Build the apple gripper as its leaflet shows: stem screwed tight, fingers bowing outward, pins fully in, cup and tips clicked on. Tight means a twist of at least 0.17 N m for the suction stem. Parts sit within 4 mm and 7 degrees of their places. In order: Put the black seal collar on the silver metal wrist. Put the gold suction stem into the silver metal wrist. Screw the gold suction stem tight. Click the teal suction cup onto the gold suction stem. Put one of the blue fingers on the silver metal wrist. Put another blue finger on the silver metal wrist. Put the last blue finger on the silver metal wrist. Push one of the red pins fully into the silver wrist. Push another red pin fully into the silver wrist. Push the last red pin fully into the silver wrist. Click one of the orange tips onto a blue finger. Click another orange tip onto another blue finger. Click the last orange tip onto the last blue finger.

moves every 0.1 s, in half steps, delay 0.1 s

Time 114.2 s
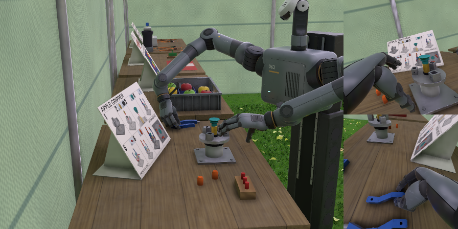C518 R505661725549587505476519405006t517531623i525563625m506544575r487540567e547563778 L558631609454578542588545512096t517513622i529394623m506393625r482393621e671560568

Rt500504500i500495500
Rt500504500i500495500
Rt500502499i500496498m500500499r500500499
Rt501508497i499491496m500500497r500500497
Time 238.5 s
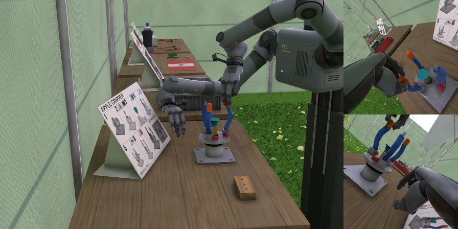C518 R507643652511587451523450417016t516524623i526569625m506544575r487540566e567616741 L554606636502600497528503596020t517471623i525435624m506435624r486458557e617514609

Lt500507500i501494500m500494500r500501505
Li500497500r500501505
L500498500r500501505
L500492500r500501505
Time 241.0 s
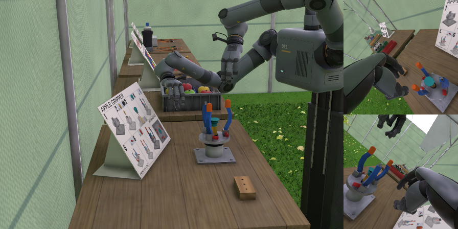C518 R507613652511586451523450417016t516524623i526569625m506544575r487540566e561610743 L553585636502600497528503596033t517478623i526429624m506429624r487460567e625507609

R500500500
hold
B501500501
B509500510
B523501526
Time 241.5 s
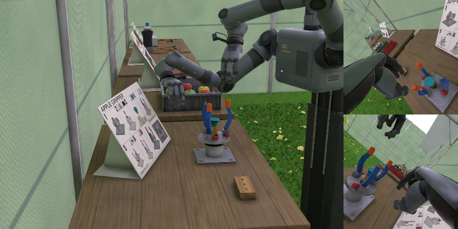C518 R506612651512586451524450417016t516524623i526569625m506544575r487540566e560610742 L553585636502600496527503596033t517478623i526429624m506429624r487460567e624507608

R497504495 L495502495 B536501543
R491508488502498500500 B541502551
R494506487 L494506487 B538502547
B526501534
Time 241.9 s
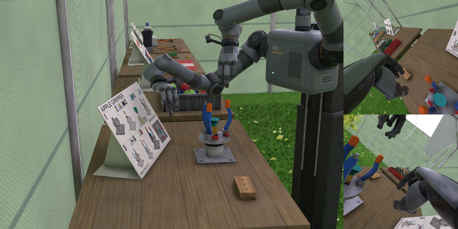C518 R498614624518587453534450420016t516524623i526569625m506544575r487540566e542610722 L547586614503600497515502599033t517478623i526429624m506429624r487460567e622507597

hold
R514490519 L516490519
L518490523498502502500
hold
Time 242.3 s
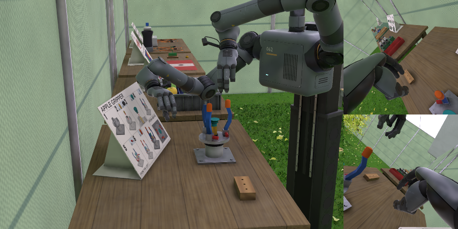C518 R499613619519587454537450421016t516524623i526569625m506544575r487540566e539611718 L548585611502600497513502599033t517478623i526429624m506429624r487460567e624506595

hold
hold
hold
hold
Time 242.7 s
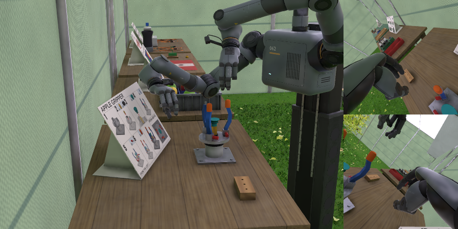C518 R499613620519587454536450421016t516524623i526569625m506544575r487540566e539610718 L547585611502600497514502599033t517478623i526429624m506429624r487460567e622507595

hold
hold
Ri500501500
Rt500494502i501508502m500500507 L496504494
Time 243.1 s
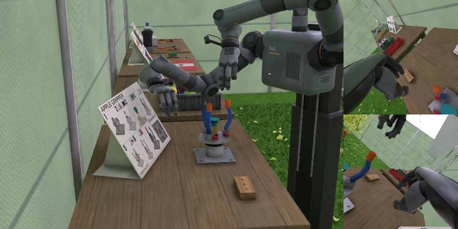C518 R500612620519587453536450421016t516524623i526569625m506544575r487540566e539610718 L548584612502600497514503599033t517478623i526429624m506429624r487460567e622507595

Rt500482502i502519502m500507526
Rt501474501i503530499m500532544
Rt501473498i503528497m500555541
Rt501479497m500551523
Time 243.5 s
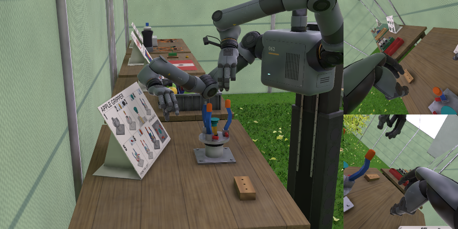C518 R499613620519587454536450421069t517499625i528598625m506571619r487540566e539610718 L547585611502600497514502599033t517478623i526429624m506429624r487460567e622507595

Rt500488497i501508498m500532505
Rm500516499
hold
R498498500t500504501i500496501m500494500 L502498502
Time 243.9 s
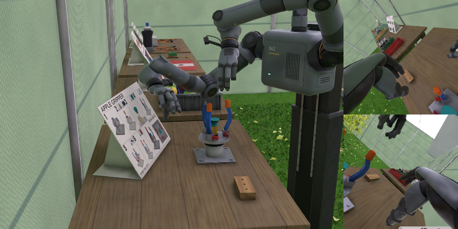C518 R499613620519587454536450421096t517488622i529606623m506606624r487540566e539610718 L547585611502600497514502599033t517478623i526429624m506429624r487460567e622507595

R492490503500502500500t500509501i499491501m500487500 L506488506500504500500
R478478504502504500500t500514501i499489501m500487500 L511478507500510500500
R458462507504506502500t500514500i499487500m500488500 L515464511500520500500
R441448511504510504500t500513500i499488500m500488500 L519454517500532500500
